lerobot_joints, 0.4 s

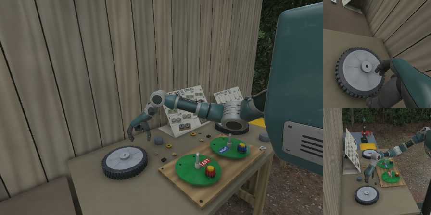R joints 48 9 -43 72 42 -68 -9, 641 59 131, -1 0 -100, 70 72 -1, 66, tips 15 6 125, 23 87 126, 6 87 125, -10 40 66, -21 39 59. Torso joints 778. Base. Camera 24 367 501, 77 -56 -31, -60 -80 -5
{"j1.pos": 48.0, "j2.pos": 9.2, "j3.pos": -42.8, "j4.pos": 72.3, "j5.pos": 42.3, "j6.pos": -68.3, "j7.pos": -8.6, "grip.pos": 68, "thumb_x.pos": 14.9, "thumb_y.pos": 6.4, "thumb_z.pos": 124.6, "index_x.pos": 23.3, "index_y.pos": 87.0, "index_z.pos": 125.5, "middle_x.pos": 6.3, "middle_y.pos": 87.3, "middle_z.pos": 125.1, "ring_x.pos": -9.6, "ring_y.pos": 40.2, "ring_z.pos": 65.5, "little_x.pos": -21.0, "little_y.pos": 38.7, "little_z.pos": 59.3, "t1.pos": 778.1, "forward.pos": 0.0, "left.pos": 0.0, "turn_left.pos": 0.0}

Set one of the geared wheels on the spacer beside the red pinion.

{"j1.pos": 54.3, "j2.pos": -2.8, "j3.pos": -47.0, "j4.pos": 48.1, "j5.pos": 42.3, "j6.pos": -55.7, "j7.pos": -12.6, "grip.pos": 69, "thumb_x.pos": 15.0, "thumb_y.pos": 6.5, "thumb_z.pos": 124.6, "index_x.pos": 23.3, "index_y.pos": 87.2, "index_z.pos": 125.5, "middle_x.pos": 6.2, "middle_y.pos": 87.0, "middle_z.pos": 125.1, "ring_x.pos": -9.7, "ring_y.pos": 40.2, "ring_z.pos": 65.6, "little_x.pos": -21.4, "little_y.pos": 38.9, "little_z.pos": 58.5, "t1.pos": 777.2, "forward.pos": 0.0, "left.pos": 0.0, "turn_left.pos": 0.0}
